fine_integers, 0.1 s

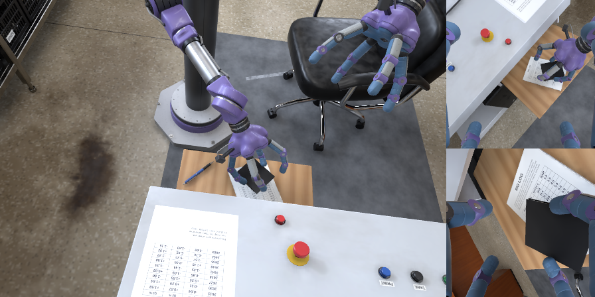R 727 -152 107, 66 17 -74, -68 55 -48, 110, tips 0 -63 179, 66 -2 179, -2 66 179, -63 0 179. L 727 22 467, 29 -69 -67, -74 -60 30, 195, tips 0 110 179, 110 0 179, 0 -110 179, -110 0 179. Camera 976 -526 999, -38 30 -87, 49 87 8
72686,-15153,10706,-11974,20930,-2457,11027,0,-6349,17894,6634,-203,17910,-205,6638,17912,-6346,-2,17887,72727,2170,46660,22601,-9050,7594,19540,0,10978,17881,10987,6,17877,6,-10986,17877,-10987,0,17877

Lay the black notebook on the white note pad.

73914,-14635,8717,-11956,20928,-2469,9507,0,-6364,17895,4284,1248,17358,1342,4287,17362,-6380,-2,17892,72724,2176,46668,22583,-9050,7590,19540,0,10979,17881,10987,6,17877,6,-10987,17877,-10987,0,17877
